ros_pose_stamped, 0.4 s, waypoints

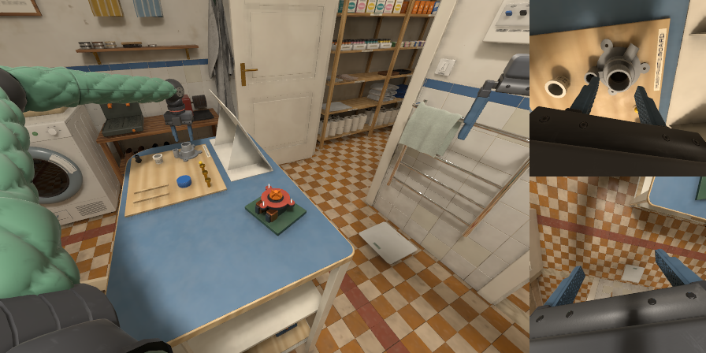R 599 -188 1214, 0 0 -100, 24 97 0, 110. L 772 761 947, -1 0 -100, 51 -86 0, 56. Base. Head 26 36. Camera 142 41 1370, 73 35 -59, 44 -90 0
right_pose: {position: {x: 0.5992, y: -0.1878, z: 1.2139}, orientation: {x: -0.122, y: -0.993, z: 0.002, w: 0.002}}
right_gripper: {position: 0.1100}
left_pose: {position: {x: 0.7723, y: 0.7608, z: 0.9472}, orientation: {x: 0.964, y: 0.267, z: -0.004, w: 0.000}}
left_gripper: {position: 0.0559}
base: {forward: 0.0000, left: 0.0000, turn_left: 0.000}
head: {pan: 0.451, tilt: 0.621}

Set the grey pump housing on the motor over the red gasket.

right_pose: {position: {x: 0.5977, y: -0.1878, z: 1.2148}, orientation: {x: -0.122, y: -0.993, z: 0.001, w: 0.002}}
left_pose: {position: {x: 0.7736, y: 0.7610, z: 0.9120}, orientation: {x: 0.963, y: 0.268, z: 0.001, w: -0.001}}
base: {forward: 0.0001, left: 0.0000, turn_left: -0.001}
